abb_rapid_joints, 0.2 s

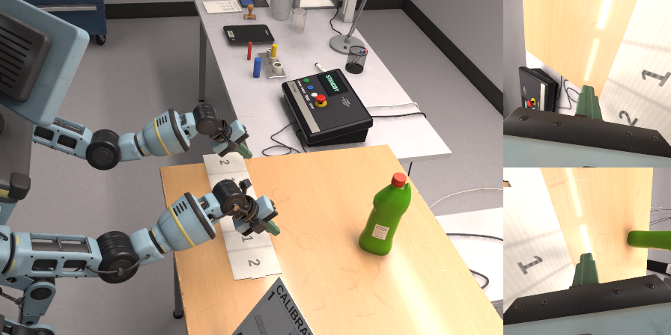R joints 90 -5 -12 53 0 -71 104, 800 -151 51, 67 1 -75, 75 -1 67, 0. L joints 90 -14 9 54 -17 -70 92, 801 167 54, 67 0 -74, -74 -2 -67, 0. Torso joints 352. Base. Camera 415 -1038 1154, 23 70 -67, 97 -24 8
T_ROB_R: MoveAbsJ [90.0,-4.7,-12.4,53.5,-0.4,-71.3,103.7], vmax, fine, tool0;
T_ROB_R: g_MoveTo 0.0;
T_ROB_L: MoveAbsJ [89.6,-13.6,9.1,54.3,-16.7,-70.0,91.6], vmax, fine, tool0;
T_ROB_L: g_MoveTo 0.0;
Set_torso [352.2];
Set_base [0.0,0.0,0.0];

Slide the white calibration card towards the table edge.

T_ROB_R: MoveAbsJ [89.6,-4.2,-12.2,53.2,-0.1,-70.6,103.2], vmax, fine, tool0;
T_ROB_R: g_MoveTo 0.5;
T_ROB_L: MoveAbsJ [90.0,-13.8,9.0,52.5,-16.7,-68.7,91.9], vmax, fine, tool0;
T_ROB_L: g_MoveTo 0.3;
Set_base [0.0,-0.2,0.0];
